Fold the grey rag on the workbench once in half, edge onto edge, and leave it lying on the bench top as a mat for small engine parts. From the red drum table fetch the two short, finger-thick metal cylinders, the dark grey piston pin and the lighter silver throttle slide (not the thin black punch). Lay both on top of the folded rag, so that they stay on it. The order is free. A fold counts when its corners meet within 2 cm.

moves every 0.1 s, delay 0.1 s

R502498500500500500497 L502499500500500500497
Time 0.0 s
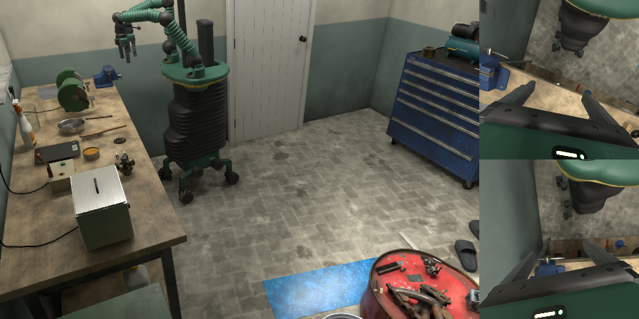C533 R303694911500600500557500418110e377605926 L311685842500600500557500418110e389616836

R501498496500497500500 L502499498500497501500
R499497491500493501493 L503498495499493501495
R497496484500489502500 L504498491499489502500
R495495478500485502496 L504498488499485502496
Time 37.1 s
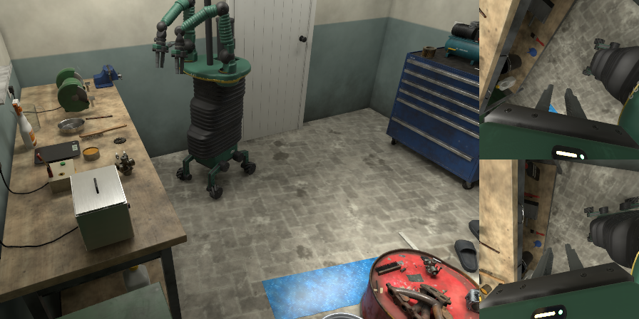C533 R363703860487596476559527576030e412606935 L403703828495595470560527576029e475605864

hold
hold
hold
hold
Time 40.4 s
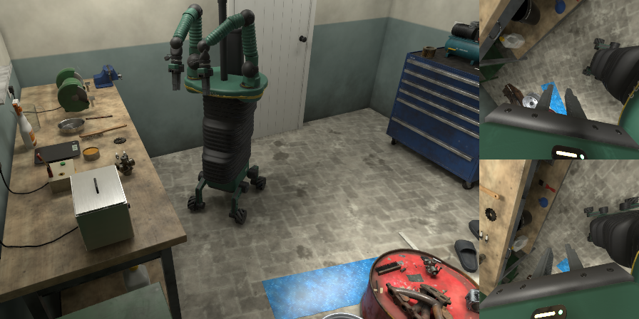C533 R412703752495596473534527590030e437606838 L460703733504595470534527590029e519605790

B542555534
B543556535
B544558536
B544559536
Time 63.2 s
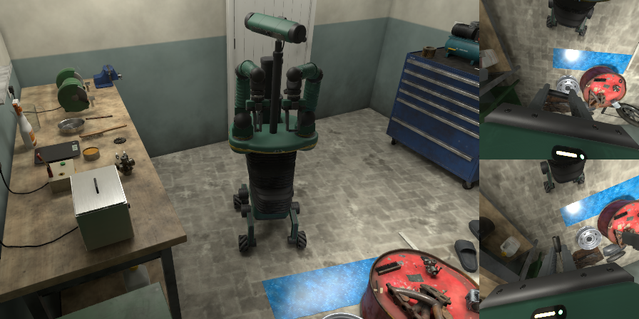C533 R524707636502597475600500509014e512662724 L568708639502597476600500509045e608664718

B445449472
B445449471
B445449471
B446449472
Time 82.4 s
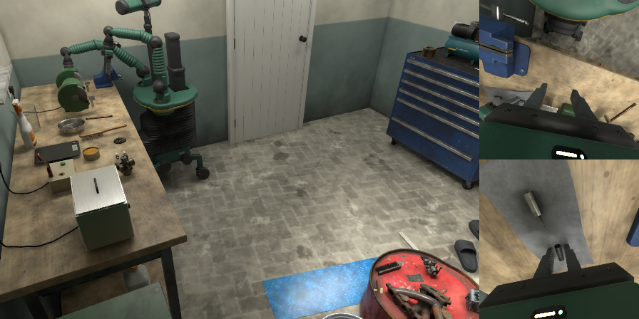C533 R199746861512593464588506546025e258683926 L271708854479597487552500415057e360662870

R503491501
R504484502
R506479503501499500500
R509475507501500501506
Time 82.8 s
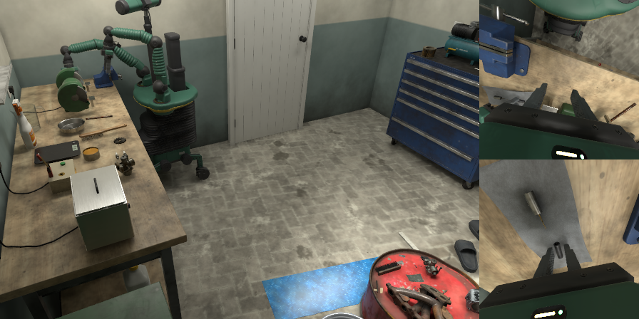C533 R200743862512593464588507546025e259683926 L271708854479597487552500415057e360662870

R513471512502501504500
R517467518503502507511
R520465522503502508500
R521465524503502508516
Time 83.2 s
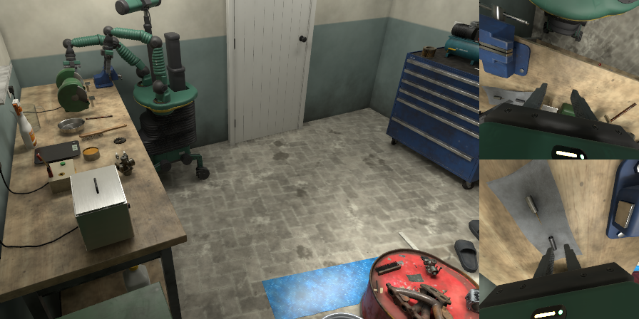C533 R204732867506594466588510545025e267676930 L271708854479597487552500415057e360662870

R521465524504502509500
R521464524504502509506
R522464525504502509500
R520468523504502508503
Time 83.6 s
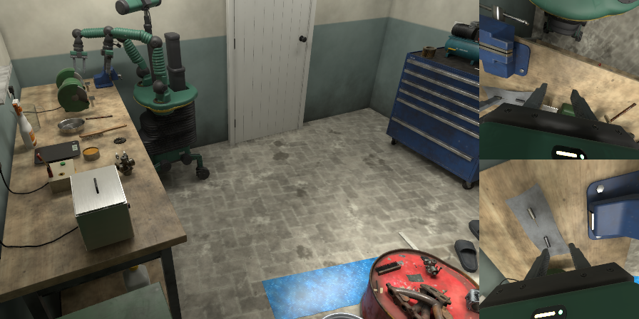C533 R213717877493595471588520543047e284666936 L271708854479597487552500415057e360662870

R516474518503502506500
R510483511502501503500
R504492505
R501498501501500500500
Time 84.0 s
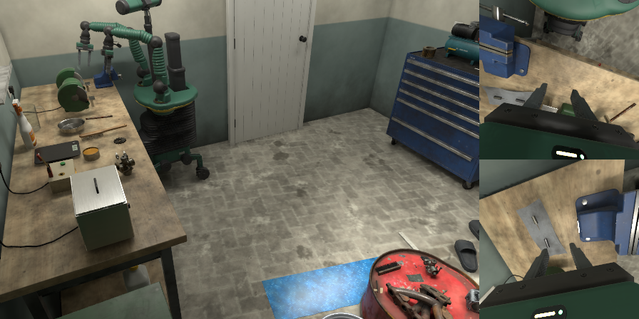C533 R219706885483595474587527542050e296663940 L271708854479597487552500415057e360662870

hold
hold
hold
hold
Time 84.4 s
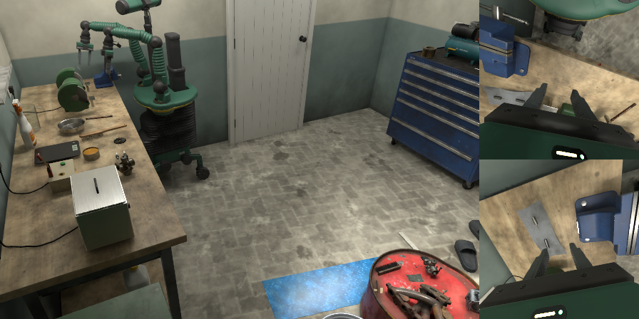C533 R219706885483595475587526542050e296663940 L271708854479597487552500415057e360662870

hold
hold
hold
hold
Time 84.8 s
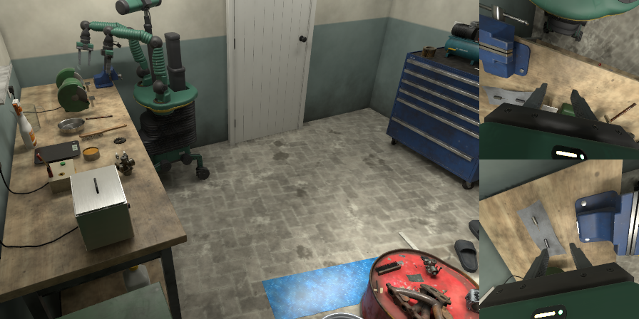C533 R219706885483595475587526542050e296663940 L271708854479597487552500415057e360662870

hold
hold
hold
hold
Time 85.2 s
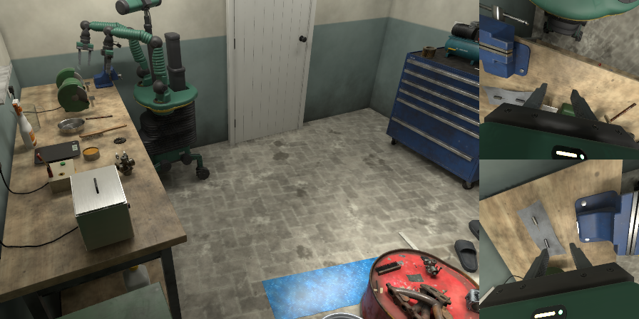C533 R219706885483595475587526542050e296663940 L271708854479597487552500415057e360662870

done
